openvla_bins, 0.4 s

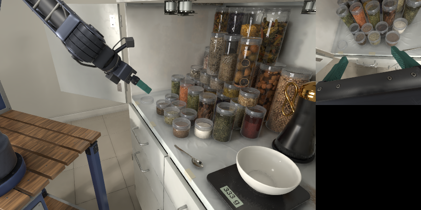R -71 -76 674, 53 39 75, 62 43 -66, 110. Camera 453, 0 -89 -46

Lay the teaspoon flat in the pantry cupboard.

141 150 105 128 150 126 255
